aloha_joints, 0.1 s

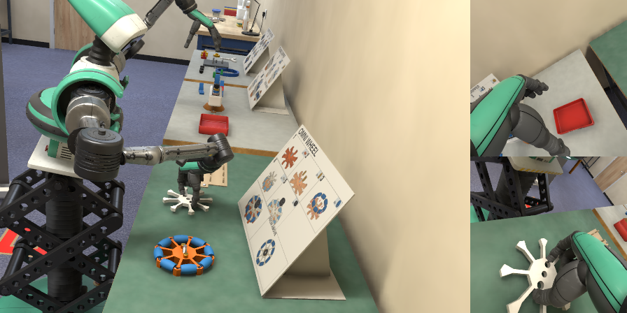R joints 96 87 -92 120 126 -81 -88, 339 -266 25, -1 3 -100, -42 90 3, 36, tips 15 8 124, 15 72 125, 6 45 63, -10 43 56, -22 42 51. L joints 121 75 -57 111 92 -106 35, 420 328 348, 0 0 -100, -100 0 0, 96, tips 15 12 123, 21 -106 124, 4 -106 125, -13 -107 122, -28 -104 102. Torso joints 192. Base. Camera 171 -1469 663, 22 90 -38, 97 -18 13
[2.103, 1.316, -0.999, 1.936, 1.599, -1.857, 0.603, 1.00, 0.015, 0.012, 0.123, 0.021, -0.106, 0.124, 0.004, -0.106, 0.125, -0.013, -0.107, 0.122, -0.028, -0.104, 0.102, 1.684, 1.521, -1.608, 2.090, 2.192, -1.409, -1.531, 0.37, 0.015, 0.008, 0.124, 0.015, 0.072, 0.125, 0.006, 0.045, 0.063, -0.010, 0.043, 0.056, -0.022, 0.042, 0.051, 0.192, 0.000, 0.000, 0.000]

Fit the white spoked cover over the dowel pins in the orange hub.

[2.104, 1.316, -0.998, 1.938, 1.600, -1.857, 0.604, 1.00, 0.015, 0.012, 0.123, 0.021, -0.106, 0.124, 0.004, -0.106, 0.125, -0.013, -0.107, 0.122, -0.028, -0.104, 0.102, 1.727, 1.578, -1.544, 2.086, 2.248, -1.499, -1.496, 0.21, 0.016, 0.030, 0.122, 0.017, 0.053, 0.121, 0.006, 0.044, 0.064, -0.010, 0.043, 0.056, -0.022, 0.042, 0.051, 0.192, 0.000, 0.000, 0.000]
